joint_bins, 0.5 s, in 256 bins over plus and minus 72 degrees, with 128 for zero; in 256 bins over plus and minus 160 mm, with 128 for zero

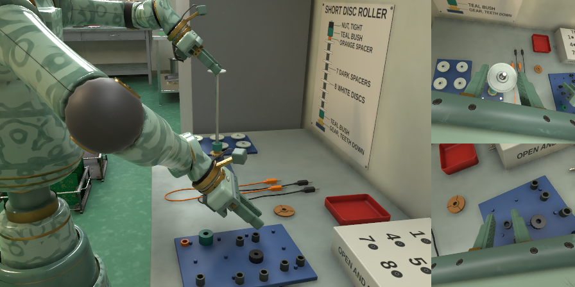R joints 62 58 -101 109 25 -74 -54, 488 -329 67, 69 -21 -70, -29 -96 1, 29. L joints 88 32 -85 120 69 -92 -80, 517 45 316, 68 -24 -69, -32 -95 1, 50. Torso joints 375. Base. Camera 211 -945 501, 27 89 -37, 96 -29 0

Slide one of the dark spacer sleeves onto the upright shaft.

125 125 127 122 123 131 130 66 120 128 124 126 116 133 128 109 128 128 128 128
